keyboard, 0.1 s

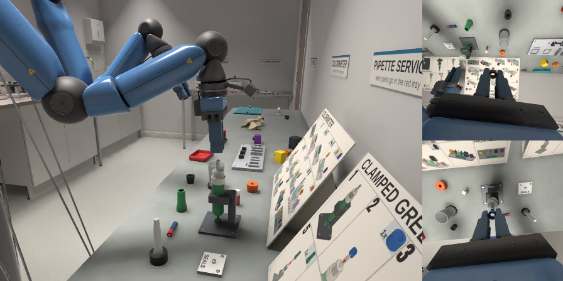R 15 197 636, 7 100 -2, -15 -1 -99, 16. L -83 99 862, 47 85 -24, 46 0 89, 16. Base. Camera 414, 0 28 96, 100 0 0

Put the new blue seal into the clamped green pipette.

R> f1 x16 L> x16
